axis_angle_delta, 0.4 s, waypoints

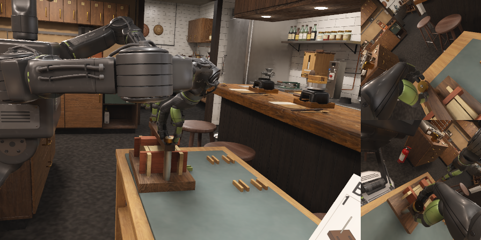R 413 -123 175, 0 1 -100, -37 93 1, 35, tips 15 22 124, 24 72 125, 6 72 126, -10 40 66, -22 39 59. L 421 133 175, 0 0 -100, -24 -97 0, 35, tips 15 -22 124, 23 -72 126, 6 -72 125, -10 -40 66, -22 -39 60. Base. Camera 179 -949 422, 29 93 -22, 96 -29 7

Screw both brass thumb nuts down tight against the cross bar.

right position: 0.0 0.1 0.1; rotation: 0.00 0.00 1.00 6.1; gripper: 3.4; thumb: -0.1 0.0 0.0; index: 0.0 0.0 0.0; middle: 0.0 0.0 0.0; ring: 0.0 0.0 0.0; little: 0.0 0.0 0.0
left position: 0.0 0.1 0.0; rotation: 0.00 0.01 1.00 5.7; gripper: 3.5; thumb: -0.1 0.0 0.0; index: 0.0 0.1 0.0; middle: 0.0 0.0 0.0; ring: 0.0 0.0 0.0; little: 0.0 0.0 0.0
base: 0.0 0.0 0.0
